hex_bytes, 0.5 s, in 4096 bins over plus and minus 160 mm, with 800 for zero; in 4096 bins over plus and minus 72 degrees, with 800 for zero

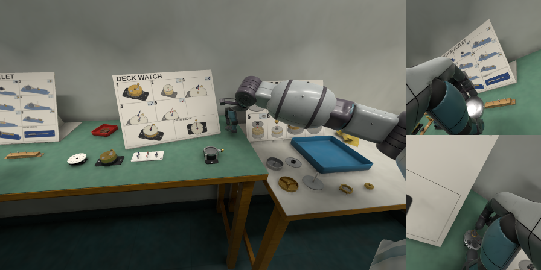R 136 392 713, 0 100 3, -11 -3 99, 28, tips 24 25 133, 25 92 135, 9 54 93. L -637 257 379, -25 91 32, 49 41 -77, 45, tips 20 -24 153, 30 -89 154, 6 -89 154. Camera 400, 0 52 85, 100 0 0

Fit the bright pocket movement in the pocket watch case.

801800800800800800D387FF83F80080C7C78018008008007FF800800800800800BE980E7FF80A7F47FC808800800800
